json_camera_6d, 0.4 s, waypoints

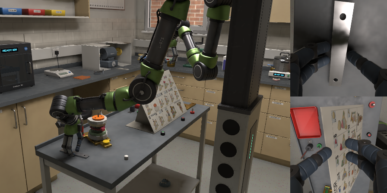R 148 -222 1626, -2 95 30, 86 17 -48, 20, tips 0 -19 145, 12 18 147, -12 18 147. L -314 241 1153, -3 96 27, 40 -24 89, 25, tips 0 21 145, 12 -21 147, -12 -21 147. Base. Camera 590, 2 -96 -29
{"right": {"position": [0.148, -0.222, 1.626], "rotation": [0.512, -0.243, 0.824, 0.859, 0.170, -0.483], "gripper": 0.020, "thumb": [0.000, -0.019, 0.145], "index": [0.012, 0.018, 0.147], "middle": [-0.012, 0.018, 0.147]}, "left": {"position": [-0.314, 0.241, 1.153], "rotation": [-0.917, -0.138, 0.374, 0.397, -0.236, 0.887], "gripper": 0.025, "thumb": [0.000, 0.021, 0.145], "index": [0.012, -0.021, 0.147], "middle": [-0.012, -0.021, 0.147]}, "base": [0.000, 0.000, 0.000]}

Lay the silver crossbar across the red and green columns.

{"right": {"position": [0.148, -0.222, 1.626], "rotation": [0.510, -0.243, 0.825, 0.860, 0.169, -0.481], "gripper": 0.020, "thumb": [0.000, -0.019, 0.145], "index": [0.012, 0.018, 0.146], "middle": [-0.012, 0.018, 0.147]}, "left": {"position": [-0.314, 0.241, 1.153], "rotation": [-0.917, -0.139, 0.374, 0.397, -0.236, 0.887], "gripper": 0.002, "thumb": [0.000, -0.001, 0.136], "index": [0.012, -0.002, 0.140], "middle": [-0.012, -0.002, 0.140]}, "base": [0.000, 0.000, 0.000]}
